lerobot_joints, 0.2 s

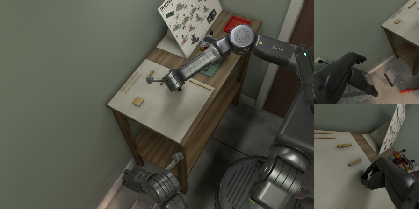R joints 102 -1 -114 63 73 -95 125, 598 -52 845, 3 -6 -100, 48 -87 6, 4, tips 15 34 125, 15 62 126, 6 44 74, -10 40 66, -21 39 59. L joints 17 66 25 122 70 -98 20, 396 429 987, 0 0 -100, -100 0 0, 96, tips 15 12 123, 21 -106 124, 4 -106 125, -13 -107 122, -28 -104 102. Torso joints 224. Base. Camera 114 592 1926, 38 -40 -84, -82 -57 -10
{"right_j1.pos": 101.8, "right_j2.pos": -0.7, "right_j3.pos": -113.7, "right_j4.pos": 63.3, "right_j5.pos": 72.5, "right_j6.pos": -94.6, "right_j7.pos": 125.4, "right_grip.pos": 4, "right_thumb_x.pos": 15.0, "right_thumb_y.pos": 34.1, "right_thumb_z.pos": 125.0, "right_index_x.pos": 15.3, "right_index_y.pos": 61.5, "right_index_z.pos": 125.7, "right_middle_x.pos": 6.4, "right_middle_y.pos": 44.0, "right_middle_z.pos": 74.3, "right_ring_x.pos": -9.6, "right_ring_y.pos": 40.2, "right_ring_z.pos": 66.0, "right_little_x.pos": -21.5, "right_little_y.pos": 39.0, "right_little_z.pos": 59.4, "left_j1.pos": 17.0, "left_j2.pos": 66.1, "left_j3.pos": 25.0, "left_j4.pos": 121.7, "left_j5.pos": 70.1, "left_j6.pos": -98.5, "left_j7.pos": 19.8, "left_grip.pos": 100, "left_thumb_x.pos": 15.0, "left_thumb_y.pos": 12.0, "left_thumb_z.pos": 123.1, "left_index_x.pos": 21.1, "left_index_y.pos": -105.6, "left_index_z.pos": 124.2, "left_middle_x.pos": 4.0, "left_middle_y.pos": -106.2, "left_middle_z.pos": 125.3, "left_ring_x.pos": -12.6, "left_ring_y.pos": -106.9, "left_ring_z.pos": 121.5, "left_little_x.pos": -28.2, "left_little_y.pos": -104.4, "left_little_z.pos": 102.2, "t1.pos": 224.2, "forward.pos": 0.0, "left.pos": 0.0, "turn_left.pos": 0.0}

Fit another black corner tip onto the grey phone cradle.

{"right_j1.pos": 101.9, "right_j2.pos": -0.7, "right_j3.pos": -113.7, "right_j4.pos": 63.2, "right_j5.pos": 72.5, "right_j6.pos": -94.7, "right_j7.pos": 125.4, "right_grip.pos": 0, "right_thumb_x.pos": 16.0, "right_thumb_y.pos": 43.0, "right_thumb_z.pos": 122.0, "right_index_x.pos": 16.8, "right_index_y.pos": 53.6, "right_index_z.pos": 122.6, "right_middle_x.pos": 6.4, "right_middle_y.pos": 44.0, "right_middle_z.pos": 72.3, "right_ring_x.pos": -9.6, "right_ring_y.pos": 40.2, "right_ring_z.pos": 64.0, "right_little_x.pos": -20.9, "right_little_y.pos": 39.0, "right_little_z.pos": 58.4, "left_j1.pos": 17.0, "left_j2.pos": 66.1, "left_j3.pos": 25.0, "left_j4.pos": 121.7, "left_j5.pos": 70.1, "left_j6.pos": -98.5, "left_j7.pos": 19.8, "left_grip.pos": 100, "left_thumb_x.pos": 15.0, "left_thumb_y.pos": 12.0, "left_thumb_z.pos": 123.1, "left_index_x.pos": 21.1, "left_index_y.pos": -105.6, "left_index_z.pos": 124.2, "left_middle_x.pos": 4.0, "left_middle_y.pos": -106.2, "left_middle_z.pos": 125.3, "left_ring_x.pos": -12.6, "left_ring_y.pos": -106.9, "left_ring_z.pos": 121.5, "left_little_x.pos": -28.2, "left_little_y.pos": -104.4, "left_little_z.pos": 102.2, "t1.pos": 224.2, "forward.pos": 0.0, "left.pos": -0.2, "turn_left.pos": 0.0}
